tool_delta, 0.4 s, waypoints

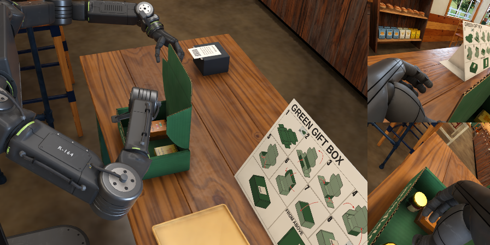R -114 858 982, 6 100 2, -27 0 96, 27, tips 13 20 104, 18 59 105, 3 59 105, -10 59 102, -23 61 92. L -33 792 1263, -5 54 -84, -100 1 6, 52, tips 12 -8 104, 18 -72 105, 4 -72 105, -11 -72 102, -23 -73 92. Base. Camera 1759, 2 64 76, 100 -3 0

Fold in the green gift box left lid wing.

R497527591500493495487t500505500i500493500m500493500r500494500l499494500 L504472540502501498501t500500500m500501500r500500500l500500500
